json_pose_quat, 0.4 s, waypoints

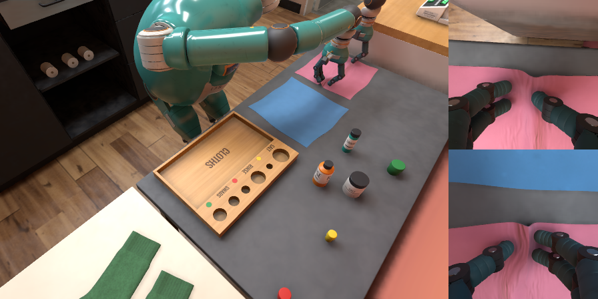R 409 267 18, 0 0 -100, -100 -1 0, 20, tips 0 -19 146, 12 20 147, -12 17 147. L 409 463 18, -1 1 -100, 100 0 -1, 22, tips 0 18 145, 12 -21 147, -12 -21 147. Base. Camera 686 -612 654, -41 46 -79, 74 67 1
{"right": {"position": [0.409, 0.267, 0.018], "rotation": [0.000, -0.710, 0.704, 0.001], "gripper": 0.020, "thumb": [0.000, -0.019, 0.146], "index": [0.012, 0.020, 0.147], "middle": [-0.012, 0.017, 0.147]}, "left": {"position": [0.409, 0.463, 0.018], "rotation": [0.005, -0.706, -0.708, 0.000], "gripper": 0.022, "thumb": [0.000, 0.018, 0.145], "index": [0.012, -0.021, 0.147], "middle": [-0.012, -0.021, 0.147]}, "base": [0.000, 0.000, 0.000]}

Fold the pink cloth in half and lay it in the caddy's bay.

{"right": {"position": [0.406, 0.267, 0.015], "rotation": [0.001, -0.710, 0.705, 0.000], "gripper": 0.000, "thumb": [0.000, 0.013, 0.128], "index": [0.012, -0.009, 0.134], "middle": [-0.012, -0.009, 0.135]}, "left": {"position": [0.406, 0.463, 0.015], "rotation": [0.002, -0.706, -0.708, -0.002], "gripper": 0.000, "thumb": [0.000, -0.014, 0.127], "index": [0.012, 0.008, 0.134], "middle": [-0.012, 0.009, 0.135]}}
